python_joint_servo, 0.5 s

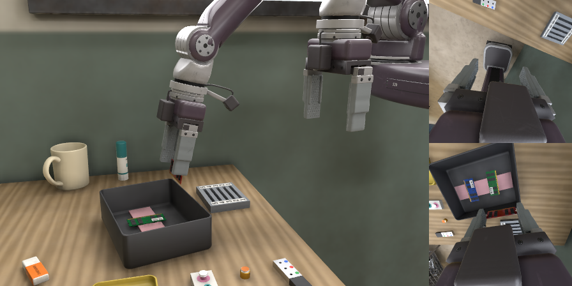R joints -2 54 22 57 -1 34 4, 625 -173 113, 22 -1 -97, -2 -100 0, 69. L joints -26 30 6 107 0 38 26, 414 15 219, 0 0 -100, 0 -100 0, 94. Torso joints 806. Camera 849 505 350, -40 -88 -27, -91 42 0
right.servo_j([-0.034, 0.938, 0.381, 0.994, -0.025, 0.601, 0.076])
right.gripper.move(0.069)
left.servo_j([-0.458, 0.520, 0.099, 1.865, -0.002, 0.657, 0.459])
left.gripper.move(0.094)
torso.move(0.806)

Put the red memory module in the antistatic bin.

right.servo_j([-0.076, 1.112, 0.287, 0.800, -0.041, 0.584, 0.082])
right.gripper.move(0.067)
left.servo_j([-0.458, 0.518, 0.100, 1.867, -0.002, 0.656, 0.459])
